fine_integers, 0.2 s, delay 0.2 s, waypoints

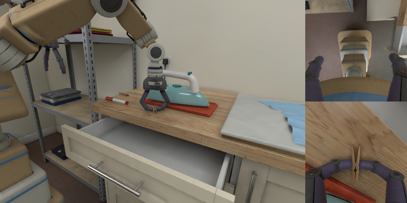R 411 -500 909, 0 0 -100, -57 82 0, 10, tips 0 -14 130, 0 12 131. L 283 -28 1057, 0 0 -100, 0 -100 0, 126, tips 0 75 146, 0 -74 147. Camera -129 -823 1156, 81 50 -31, 53 -85 2
41112,-49972,90885,-9421,29916,16,952,0,-1425,13024,0,1187,13097,28278,-2848,105730,-31395,-6,26,12610,0,7456,14601,0,-7407,14654

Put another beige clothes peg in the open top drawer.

41121,-49984,90867,-9263,30031,-45,0,0,-905,12599,0,242,12473,28214,-2825,105712,-31395,-4,28,12610,0,7456,14601,0,-7407,14654
